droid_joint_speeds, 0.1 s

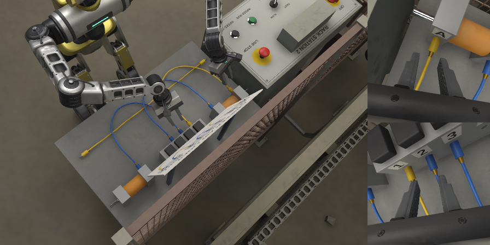R joints 105 11 -107 82 -102 62 -91, 572 18 102, 52 12 -85, -15 -96 -23, 30. L joints 114 54 -119 98 -104 62 -119, 563 308 100, 50 11 -86, 22 -98 0, 30. Torso joints 326. Base. Camera 916 -379 1442, -22 29 -93, 64 76 8

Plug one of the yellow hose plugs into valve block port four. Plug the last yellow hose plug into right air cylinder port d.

[0.28, 0.40, -0.11, 0.65, 0.04, 0.64, 1.00, 0.73, 0.15, -0.03, 0.00, 0.37, -0.12, 0.65, 1.17, 0.73, 0.000, 0.000, 0.000, 0.00]
